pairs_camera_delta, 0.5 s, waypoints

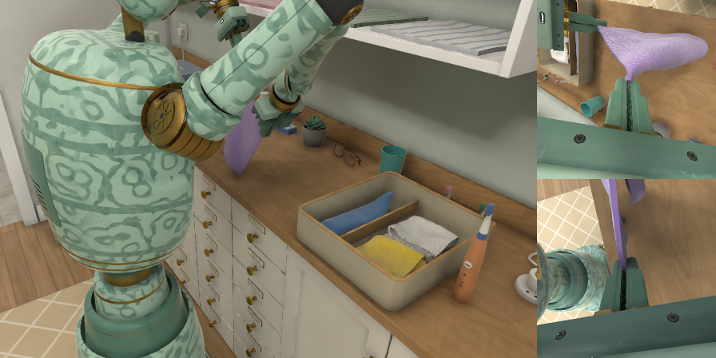R -7 -120 1047, -31 47 82, 84 -27 47, 3. L -71 -319 1110, 29 96 4, -46 10 88, 2. Base. Camera 600, 3 -87 -49

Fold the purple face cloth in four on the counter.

R: position x=+16 y=-10 z=-23 rotation rx=-6.3 ry=+1.4 rz=-3.7 grip=+1 | L: position x=-4 y=+10 z=+3 rotation rx=-1.8 ry=-20.9 rz=+0.4 grip=+1 | base forward=+0 left=+0 turn_left=+0.0
